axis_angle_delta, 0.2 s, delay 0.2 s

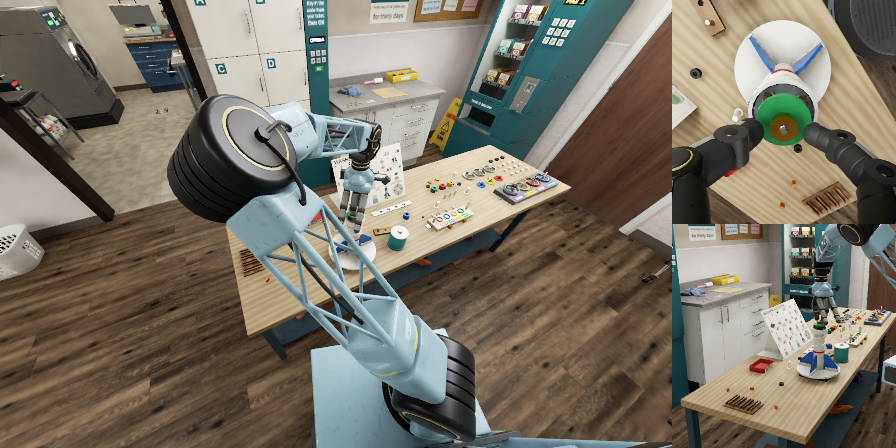R 625 26 296, -1 1 -100, -91 42 1, 35, tips 0 -31 176, 30 125 157, 0 28 178, -30 121 160. Base. Camera 19 192 876, 67 -10 -74, -14 -99 0

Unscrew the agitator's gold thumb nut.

position: -0.1 0.0 -0.6; rotation: 0.15 -0.97 -0.17 0.1; gripper: 2.1; thumb: 0.0 0.5 0.0; index: 0.0 0.0 0.0; middle: 0.0 -0.7 0.0; ring: 0.0 0.3 -0.3
base: 0.0 0.0 0.0
